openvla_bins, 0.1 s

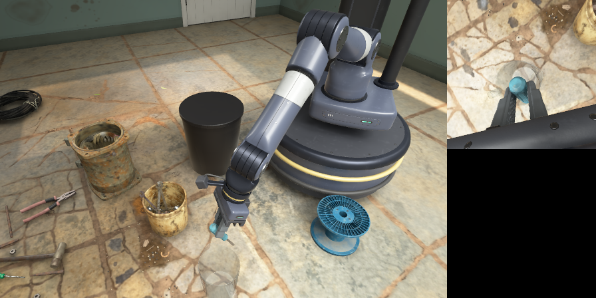R -14 209 713, -32 81 49, -29 -57 77, 19. Camera 889, 0 -77 -64

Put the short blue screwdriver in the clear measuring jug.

127 131 121 130 119 129 1
